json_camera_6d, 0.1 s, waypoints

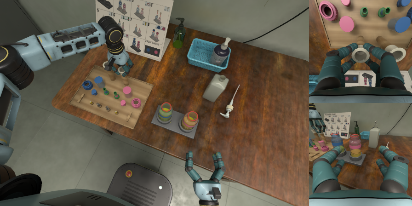R 175 192 550, 3 -88 48, 100 3 0, 81, tips 18 -49 131, 19 49 131, -19 49 131, -19 -49 131. L -149 -153 713, -1 41 91, -93 -34 15, 11, tips 19 14 131, 19 -14 131, -19 -14 131, -19 14 131. Base. Camera 711, 1 -41 -91
{"right": {"position": [0.175, 0.192, 0.550], "rotation": [0.012, -0.477, -0.879, 1.000, 0.029, -0.001], "gripper": 0.081, "thumb": [0.018, -0.049, 0.131], "index": [0.019, 0.049, 0.131], "middle": [-0.019, 0.049, 0.131], "ring": [-0.019, -0.049, 0.131]}, "left": {"position": [-0.149, -0.153, 0.713], "rotation": [-0.366, 0.846, -0.386, -0.930, -0.336, 0.146], "gripper": 0.011, "thumb": [0.019, 0.014, 0.131], "index": [0.019, -0.014, 0.131], "middle": [-0.019, -0.014, 0.131], "ring": [-0.019, 0.014, 0.131]}, "base": [0.000, 0.000, 0.000]}

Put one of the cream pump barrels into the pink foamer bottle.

{"right": {"position": [0.175, 0.193, 0.550], "rotation": [0.015, -0.481, -0.877, 1.000, 0.026, 0.004], "gripper": 0.081, "thumb": [0.018, -0.049, 0.131], "index": [0.019, 0.049, 0.131], "middle": [-0.019, 0.049, 0.131], "ring": [-0.019, -0.050, 0.131]}, "left": {"position": [-0.150, -0.153, 0.712], "rotation": [-0.366, 0.846, -0.388, -0.930, -0.337, 0.143], "gripper": 0.000, "thumb": [0.019, 0.009, 0.129], "index": [0.019, -0.005, 0.128], "middle": [-0.019, -0.006, 0.128], "ring": [-0.019, 0.005, 0.128]}, "base": [0.000, 0.000, -0.001]}
